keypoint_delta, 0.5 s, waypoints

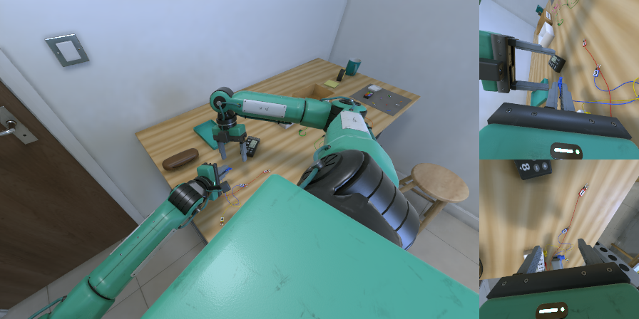R -21 532 482, 16 93 -34, 88 -29 -37, 76. L -53 549 435, 44 39 81, 12 87 -48, 7. Camera 641, 0 75 66, 100 0 0

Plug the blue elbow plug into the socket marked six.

R511522469516491638520521632 L403472599493530480492548481
